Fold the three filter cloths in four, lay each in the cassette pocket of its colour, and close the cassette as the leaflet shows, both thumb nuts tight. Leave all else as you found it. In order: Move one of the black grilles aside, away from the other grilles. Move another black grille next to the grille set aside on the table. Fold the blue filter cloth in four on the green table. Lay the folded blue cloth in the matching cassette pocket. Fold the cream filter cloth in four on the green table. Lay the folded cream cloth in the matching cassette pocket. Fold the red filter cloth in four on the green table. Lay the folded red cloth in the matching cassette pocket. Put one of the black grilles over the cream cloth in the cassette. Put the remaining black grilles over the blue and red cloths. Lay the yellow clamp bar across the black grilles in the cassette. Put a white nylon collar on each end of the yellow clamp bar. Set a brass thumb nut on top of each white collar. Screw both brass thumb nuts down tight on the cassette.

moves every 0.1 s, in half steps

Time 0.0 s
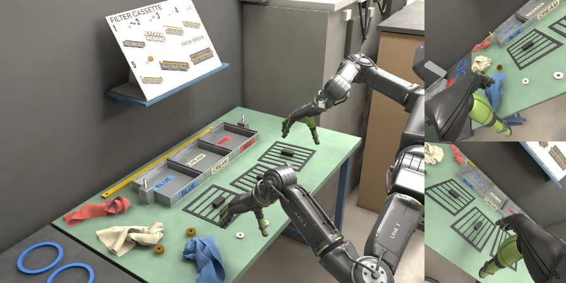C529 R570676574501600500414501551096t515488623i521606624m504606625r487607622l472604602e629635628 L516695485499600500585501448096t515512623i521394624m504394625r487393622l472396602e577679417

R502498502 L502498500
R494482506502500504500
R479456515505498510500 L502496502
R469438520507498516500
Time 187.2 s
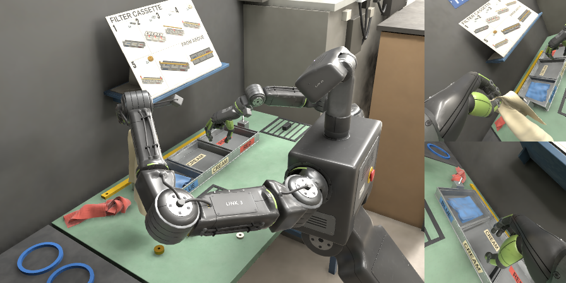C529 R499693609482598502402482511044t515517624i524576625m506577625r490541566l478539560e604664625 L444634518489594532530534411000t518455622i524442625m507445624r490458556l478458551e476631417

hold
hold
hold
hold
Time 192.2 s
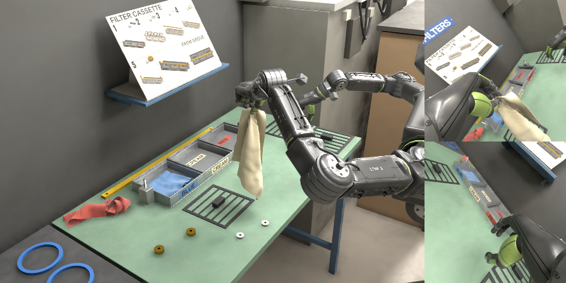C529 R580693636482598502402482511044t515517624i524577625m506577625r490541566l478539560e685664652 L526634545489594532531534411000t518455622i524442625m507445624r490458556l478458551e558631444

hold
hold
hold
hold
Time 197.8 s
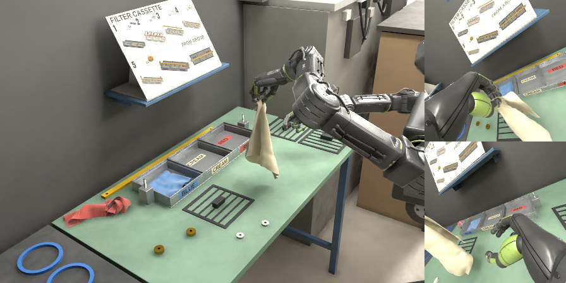C529 R570687614435536432428500569040t515519624i524574625m506575625r490541566l478539560e692680647 L536641577475596509591526467000t517455622i524442625m507445624r490458556l478458551e560607488

R500498494
L500498496
hold
hold
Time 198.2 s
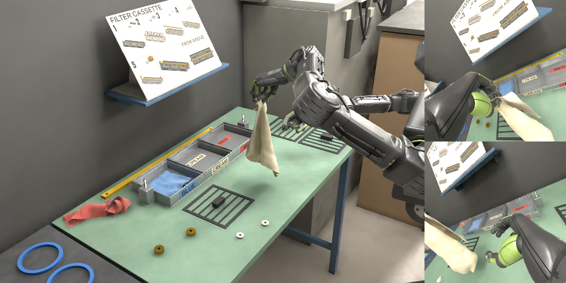C529 R570687614436535432427500569040t515519624i524575625m506575625r490541566l478539560e692681647 L536641578475597508591526468000t517455622i524442625m507445624r490458556l478458551e560607489

hold
R500496496
hold
hold
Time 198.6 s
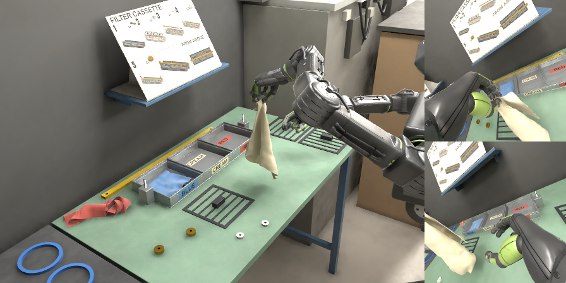C529 R569687613436535432427500569040t515519624i524575625m506575625r490541566l478539560e692681647 L536641578475597508591526468000t517455622i524442625m507445624r490458556l478458551e560607489

hold
hold
hold
hold
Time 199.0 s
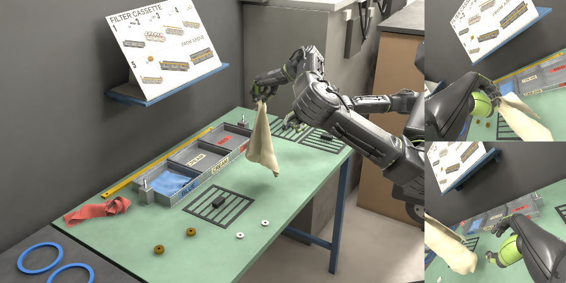C529 R569687613436535432427500569040t515519624i524575625m506575625r490541566l478539560e692681647 L536641578475597508591526468000t517455622i524442625m507445624r490458556l478458551e560607489

hold
hold
hold
hold
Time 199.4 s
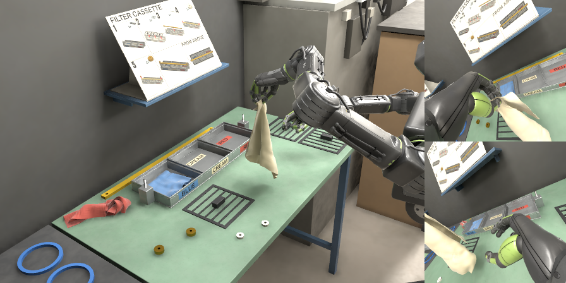C529 R569687613436535432427500569040t515519624i524575625m506575625r490541566l478539560e692681647 L536641578475597508591526468000t517455622i524442625m507445624r490458556l478458551e560607489

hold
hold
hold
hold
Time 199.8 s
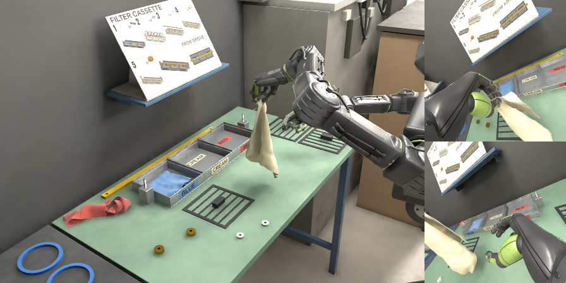C529 R569687613436535432427500569040t515519624i524575625m506575625r490541566l478539560e692681647 L536641578475597508591526468000t517455622i524442625m507445624r490458556l478458551e560607489

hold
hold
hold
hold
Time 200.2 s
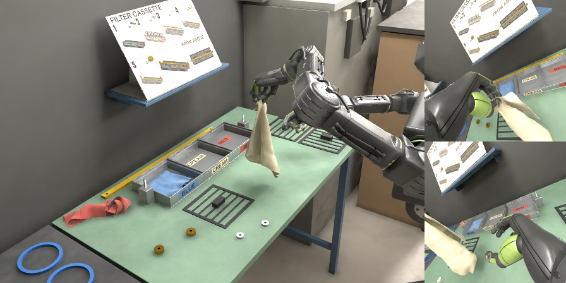C529 R569687613436535432427500569040t515519624i524575625m506575625r490541566l478539560e692681647 L536641578475597508591526468000t517455622i524442625m507445624r490458556l478458551e560607489

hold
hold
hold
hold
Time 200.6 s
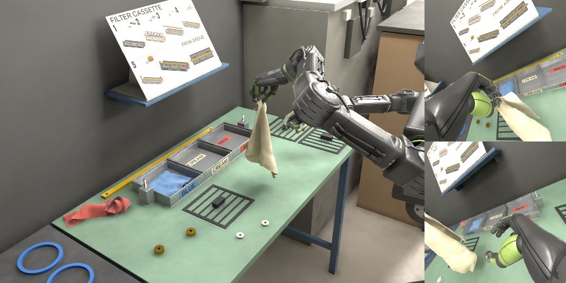C529 R569687613436535432427500569040t515519624i524575625m506575625r490541566l478539560e692681647 L536641578475597508591526468000t517455622i524442625m507445624r490458556l478458551e560607489

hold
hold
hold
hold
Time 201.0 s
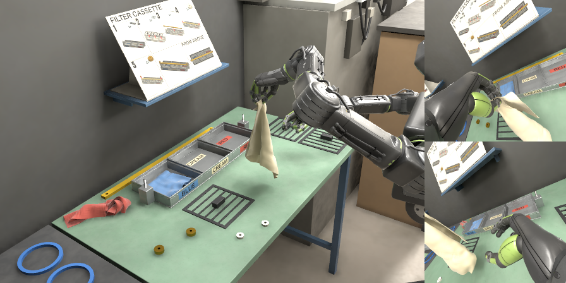C529 R569687613436535432427500569040t515519624i524575625m506575625r490541566l478539560e692681647 L536641578475597508591526468000t517455622i524442625m507445624r490458556l478458551e560607489

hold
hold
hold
R481498479496504504500i500499500m500499500
R461498462494506506500t500501500m500499500
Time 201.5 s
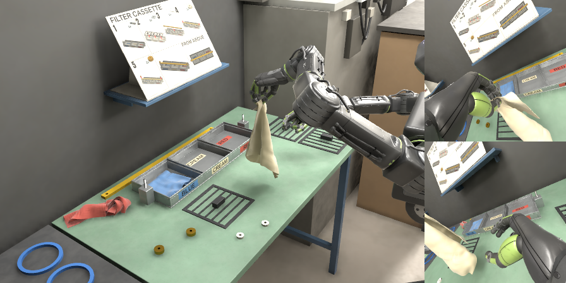C529 R568687612434533432428500569040t515519624i524575625m506575625r490541566l478539560e690683646 L536641578475597508591526468000t517455622i524442625m507445624r490458556l478458551e560607489

R453500457492506507500t501505499i499497499m500498499l500500499
R453498457494508506500t500501500i500499500m500500501l501500500
R455498457494508506500t500504500i500498500m500498500l501500499e443554464
R455498457494508506500t500499500i500501500m500501500l501500500
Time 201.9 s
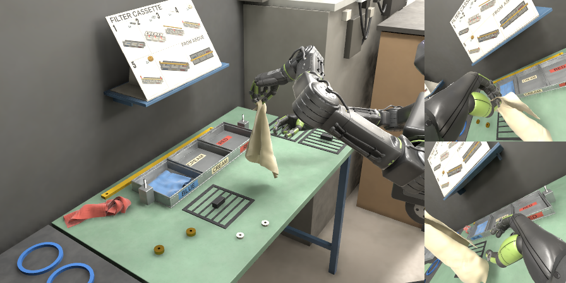C529 R557687603430527434432500573036t515522624i524573625m506574625r490541566l479539559e678696639 L536641578475597508591526468000t517455622i524442625m507445624r490458556l478458551e560607489

R455498457494508506500t500499500i500499500m500499500
R457500459494506506500t499500500
R468502468496504504500t500499500m500498500
R476502476t500501500m500499500 L502498498
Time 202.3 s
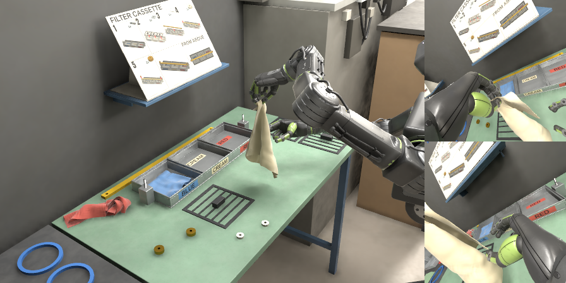C529 R548687595426521436435500576035t515522624i524572625m506573625r490541566l479539559e667706630 L536641577475597508591526468000t517455622i524442625m507445624r490458556l478458551e560607489

R481502481m500499500
R483502481
R483504481t501505499i500498499m500497499r500500499l500500499
R481504479t500499500i500501500m500499500r500500501l499500500
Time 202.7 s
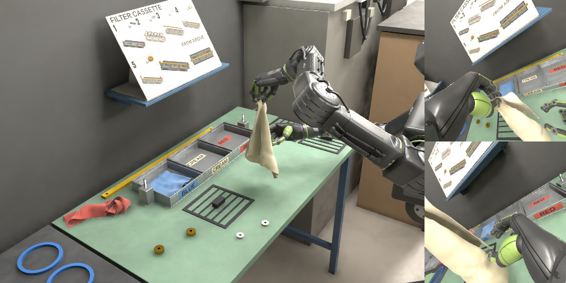C529 R544688592426521436435500576033t515523624i524571625m506571625r490541565l479539559e662708626 L536641578475597508591526468000t517455622i524442625m507445624r490458556l478458551e560607489

R481504479t500503500i500498500m500498500r500499500e477502487
R483504481t500498501i500502501m500501501r500500501l500500501
R483504481t500504500i500498500m500498500r500500499l501500500
R483504481t500499500i500499500m500501500r500500501
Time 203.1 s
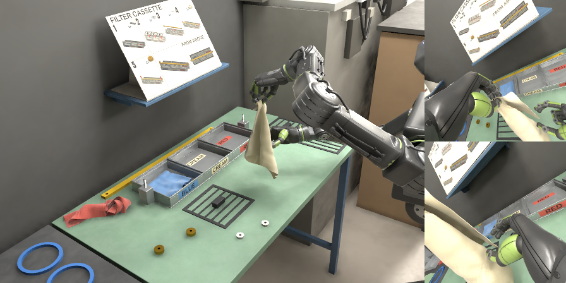C529 R539689588426521436435500576032t515524624i524572625m506570625r490540566l479539560e657709623 L536641577475597508591526468000t517455622i524442625m507445624r490458556l478458551e560607489

R489500489
R498498496m500501500
hold
hold
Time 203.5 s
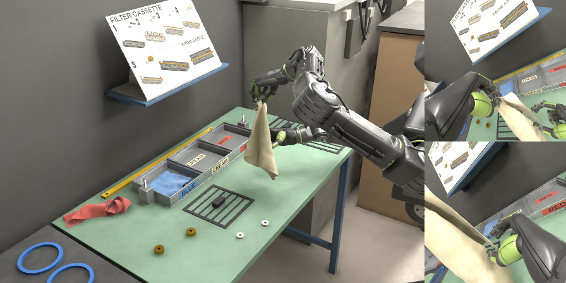C529 R537689586426521436435500576032t515524624i524570625m506571625r490540567l479539559e656709621 L536641577475597508591526468000t517455622i524442625m507445624r490458556l478458551e560607489

hold
hold
R502498502
hold
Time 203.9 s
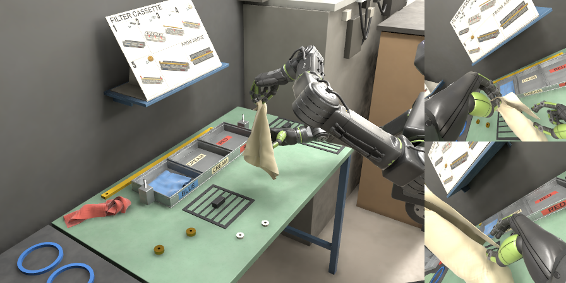C529 R538689586426521436435500576032t515524624i524570625m506571625r490540567l479539559e656709622 L536641577475597508591526468000t517455622i524442625m507445624r490458556l478458551e560607489

hold
hold
hold
hold
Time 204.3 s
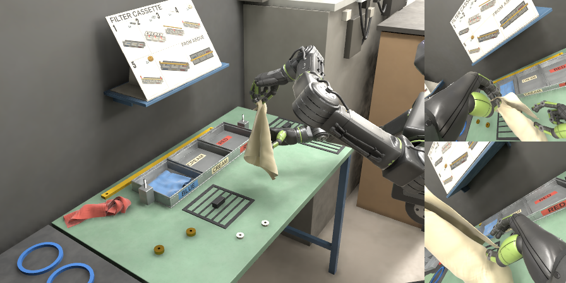C529 R538689587426521436435500576032t515524624i524570625m506571625r490540567l479539559e656709622 L536641577475597508591526468000t517455622i524442625m507445624r490458556l478458551e560607489

hold
hold
hold
hold
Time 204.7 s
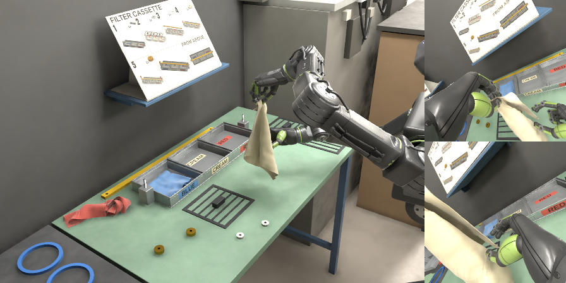C529 R538689587426521436435500576032t515524624i524570625m506571625r490540567l479539559e656709622 L536641577475597508591526468000t517455622i524442625m507445624r490458556l478458551e560607489

hold
Rt500501500m500499500
R504498496t500503500i500499500m500498500r500500499
R503500492t501510498i499495499m500495498r500500497l500500498
R503500490t500503500i500499500m500498500r500500499l500500501
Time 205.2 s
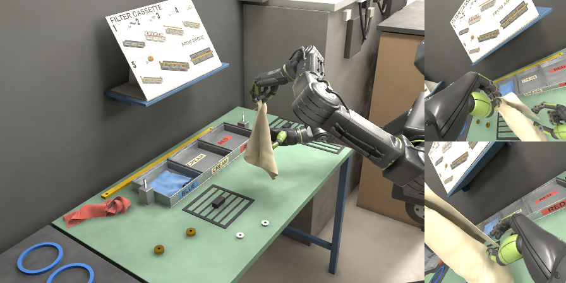C529 R538690586426521436435500576023t516529623i523567625m506567624r490540565l479539558e656709621 L536641577475597508591526468000t517455622i524442625m507445624r490458556l478458551e560607489

R503498490t501512497i499494499m500494498r500500498l500500499
Rt500501500i500499500m500499500r500500501l500500501
Rt501511497i500494499m500495498r500501499l500500498
Rt499497501i500501500m500501501r500500501l500500501
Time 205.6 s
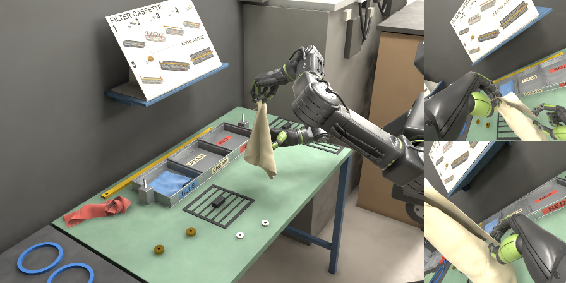C529 R538690585426521436435500576012t516536622i523563624m506564623r490540565l479539558e656710621 L536641577475597508591526468000t517455622i524442625m507445624r490458556l478458551e560607489

Rt500505499i500497500m500497500r500500499l500500499
Rt499496503i500499501m500499502r500500502l500500502
Rt499498502m500497501l500500501
Rt499499502i501497501m500497501
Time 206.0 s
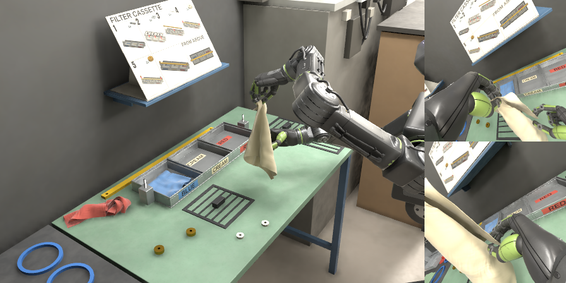C529 R538690585426521436435500576013t515534624i523562625m506562625r490540566l479539559e656710621 L536641577475597508591526468000t517455622i524442625m507445624r490458556l478458551e560607489

Rt500503500i500496500m500495500
Rt500505500i500495500m500495500
Rt500505500i500494500m500495500
Rt500504500i500495500m500495500
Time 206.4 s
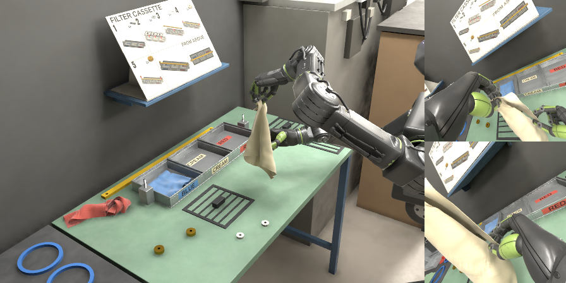C529 R538690585426521436435500576002t515539624i524556626m506556625r490540566l478539560e656710621 L536641577475597508591526468000t517455622i524442625m507445624r490458556l478458551e560607489

Rt500504500i500494500m500495500
Rt500504500i500494500m500495500
Rt500506500i500494500m500494500
Rt500507499i500493498m500494499
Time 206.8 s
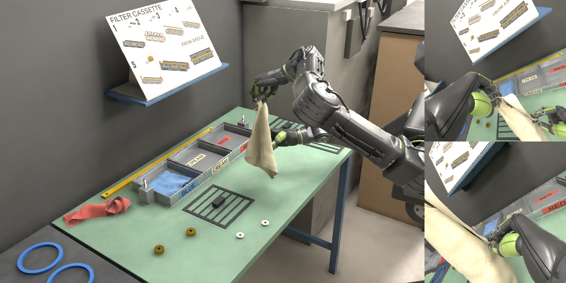C529 R538690585426521436435500576000t515539626i525552626m507552627r490540566l478539560e656710621 L536641577475597508591526468000t517455622i524442625m507445624r490458556l478458551e560607489

Rt501508497i499495498m500496497
Rt502520492i497490496m499490494r500500497l500500498
Rt503530487i495486495m498486492l501500497
Rt504533485i494484493m498484491r500500497
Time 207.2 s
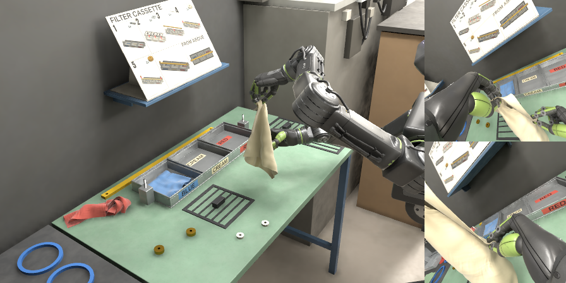C529 R538690585426521436435500576000t514541625i526548625m507552626r490540564l479539557e656710621 L536641577475597508591526468000t517455622i524442625m507445624r490458556l478458551e560607489

Ri494486494r500500497l501501497
Rm498484491
Ri496487494r500500497l500500498
Ri500485493r500500497l500500498
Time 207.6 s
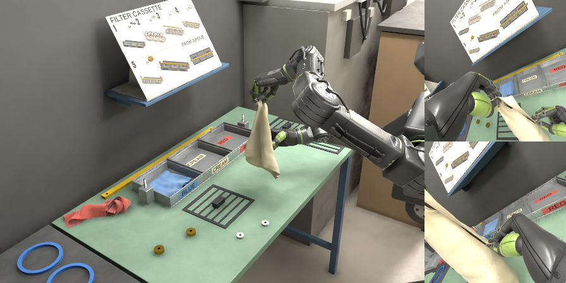C529 R538690585426521436435500576000t513541625i523547625m506551626r491540561l479540555e656710621 L536641577475597508591526468000t517455622i524442625m507445624r490458556l478458551e560607489

Rl500500498
Ri494488494r500501497l500501498
Rl500501498
hold
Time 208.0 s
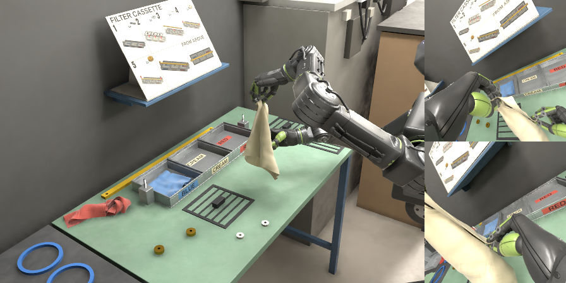C529 R538690585426521436435500576000t514541625i525546624m507551626r491541557l479541552e656710621 L536641577475597508591526468000t517455622i524442625m507445624r490458556l478458551e560607489

Ri494489495r499501499l500501499
Rr499501499l500501499
hold
Rr500501499
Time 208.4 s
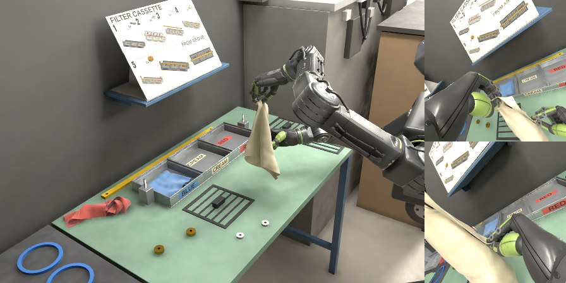C529 R538690585426521436435500576000t514541625i526546624m507551626r490542556l478542551e656710621 L536641577475597508591526468000t517455622i524442625m507445624r490458556l478458551e560607489

hold
Rr500501499
hold
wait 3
R513494509506498496500 L506498498502504496500
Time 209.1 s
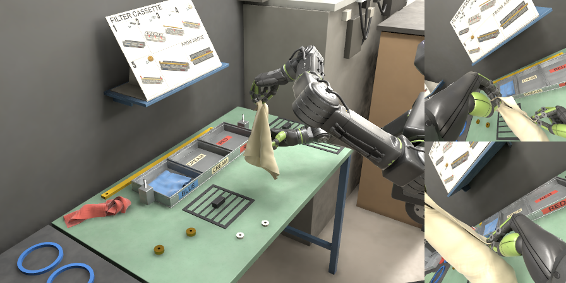C529 R538690585426521436435500576000t514541625i526546624m507551626r490543556l478542551e656710621 L536641577475597508591526468000t517455622i524442625m507445624r490458556l478458551e560607489

R525488518511496491500 L508498495504508494500
R530484522515494489500 L508498495505508492500
R527484520515494487500 L510498495505508492500
R528484522515494487500 L510498493505508492500
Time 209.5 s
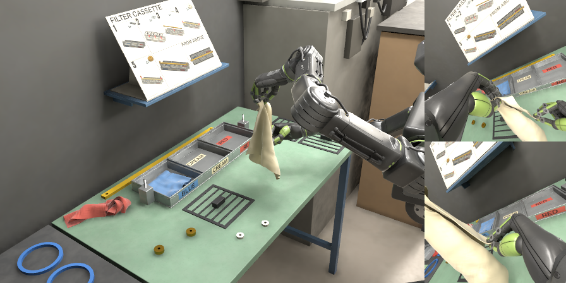C529 R543688589430533437432498574000t514541625i526546624m507551626r490543556l478542551e659703630 L538642577481597513591522464000t517455622i524442625m507445624r490458556l478458551e559609486

R527486520515494489500 L510498493505508492500
R527486520515494489500e515454541 L508500493505508492500
R529484520515494487500 L508500495505508492500
R530482522515494487500 L508502495505508492500
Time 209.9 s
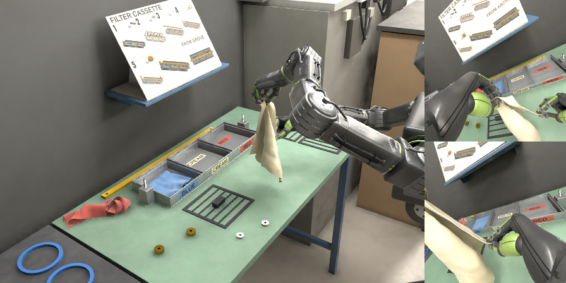C529 R550686594437546438429496570000t514541625i526546624m507551626r490543556l478542551e662693638 L540642576488598517589518459000t517455622i524442625m507445624r490458556l478458551e557611482

R529478520515494489500 L508506493503508492500
R529476520515496489500 L508508493503508492500
R529476520515496487500 L508506493506508494500
R527478520515494487500 L508508493506508494500
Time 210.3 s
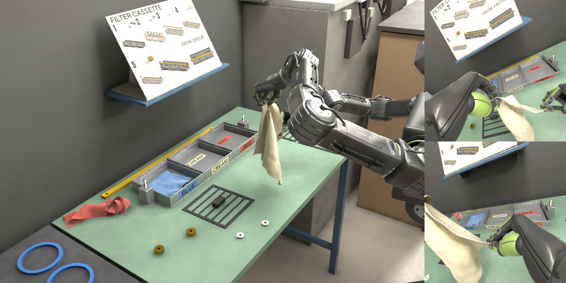C529 R556682599443559442426495567000t514541625i526546624m507551626r490543556l478542551e665684644 L541644575495598521588514454000t517455622i524442625m507445624r490458556l478458551e556614478

R527476520515494489500 L506508494505508492500
R529476520515494489500 L506508494505508492500
R529476520515494487500 L508508493505508492500
R527474518515494487500 L510510495503508492500
